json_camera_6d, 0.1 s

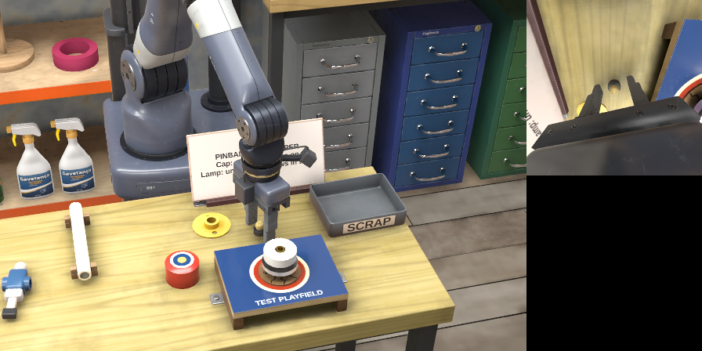R -5 91 1565, -2 80 60, 56 51 -66, 47. Camera 1036, 2 -80 -60
{"arm": {"position": [-0.005, 0.091, 1.565], "rotation": [0.831, -0.324, 0.452, 0.556, 0.508, -0.658], "gripper": 0.047}}

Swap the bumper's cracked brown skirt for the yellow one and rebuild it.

{"arm": {"position": [-0.005, 0.079, 1.555], "rotation": [0.831, -0.325, 0.451, 0.556, 0.507, -0.659], "gripper": 0.070}}
